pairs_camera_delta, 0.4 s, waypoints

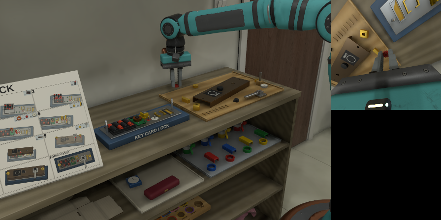R 43 -105 1330, 4 90 44, -97 13 -18, 15. Base. Camera 592, -4 -90 -43

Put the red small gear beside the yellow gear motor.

position x=-95 y=+76 z=-122 rotation rx=-1.0 ry=-18.8 rz=-8.6 grip=-8 | base forward=+0 left=+0 turn_left=+0.0
